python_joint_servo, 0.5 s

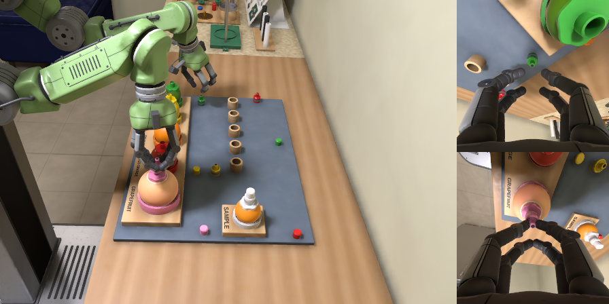R joints -6 -41 86 70 48 -149 46, 419 -215 1026, 5 -20 -98, 97 26 0, 7, tips 18 -11 147, 18 12 147, -18 6 145, -18 -6 145. L joints -2 -27 66 68 22 -113 -9, 503 246 951, 24 24 -94, -71 71 0, 25, tips 18 20 146, 18 -20 146, -18 -19 147, -18 20 147. Torso joints 808. Base. Camera 519 -843 1604, 6 76 -65, 100 -3 6
right.servo_j([-0.103, -0.713, 1.499, 1.230, 0.831, -2.594, 0.808])
right.gripper.move(0.007)
right.move_thumb(0.018, -0.011, 0.147)
right.move_index(0.018, 0.012, 0.147)
right.move_middle(-0.018, 0.006, 0.145)
right.move_ring(-0.018, -0.006, 0.145)
left.servo_j([-0.034, -0.469, 1.148, 1.178, 0.391, -1.966, -0.151])
left.gripper.move(0.025)
left.move_thumb(0.018, 0.020, 0.146)
left.move_index(0.018, -0.020, 0.146)
left.move_middle(-0.018, -0.019, 0.147)
left.move_ring(-0.018, 0.020, 0.147)
torso.move(0.808)
base.move(0.000, 0.000, 0.000)

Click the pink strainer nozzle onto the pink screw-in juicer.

right.servo_j([-0.099, -0.685, 1.392, 1.267, 0.762, -2.505, 0.743])
right.gripper.move(0.000)
right.move_thumb(0.018, 0.007, 0.137)
right.move_index(0.018, -0.015, 0.132)
right.move_middle(-0.018, -0.017, 0.133)
right.move_ring(-0.018, 0.016, 0.133)
left.servo_j([-0.036, -0.462, 1.146, 1.172, 0.391, -1.966, -0.149])
left.move_thumb(0.018, 0.021, 0.146)
left.move_index(0.018, -0.021, 0.146)
left.move_middle(-0.018, -0.020, 0.147)
